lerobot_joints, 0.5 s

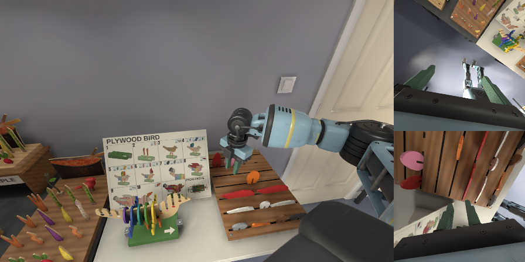R joints 99 65 -87 102 -93 87 -62, 464 -373 152, 0 1 -100, -99 -17 0, 28. L joints 7 132 38 111 137 -94 41, 344 304 460, 0 0 -100, 0 -100 0, 110. Torso joints 478. Base. Head -28 32. Camera 142 -43 601, 74 -40 -53, -48 -88 0
{"right_j1.pos": 99.3, "right_j2.pos": 64.6, "right_j3.pos": -87.2, "right_j4.pos": 102.4, "right_j5.pos": -93.4, "right_j6.pos": 86.5, "right_j7.pos": -61.9, "right_grip.pos": 25, "left_j1.pos": 6.8, "left_j2.pos": 131.8, "left_j3.pos": 38.2, "left_j4.pos": 110.9, "left_j5.pos": 136.7, "left_j6.pos": -93.5, "left_j7.pos": 40.8, "left_grip.pos": 100, "t1.pos": 477.9, "forward.pos": 0.0, "left.pos": 0.0, "turn_left.pos": 0.0, "pan.pos": -28.5, "tilt.pos": 32.2}

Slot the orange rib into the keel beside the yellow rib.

{"right_j1.pos": 95.8, "right_j2.pos": 73.2, "right_j3.pos": -86.0, "right_j4.pos": 94.3, "right_j5.pos": -93.8, "right_j6.pos": 83.9, "right_j7.pos": -57.7, "right_grip.pos": 25, "left_j1.pos": 6.8, "left_j2.pos": 131.8, "left_j3.pos": 38.2, "left_j4.pos": 110.9, "left_j5.pos": 136.7, "left_j6.pos": -93.5, "left_j7.pos": 40.8, "left_grip.pos": 100, "t1.pos": 477.9, "forward.pos": 0.0, "left.pos": -0.1, "turn_left.pos": 0.0, "pan.pos": -28.4, "tilt.pos": 32.2}
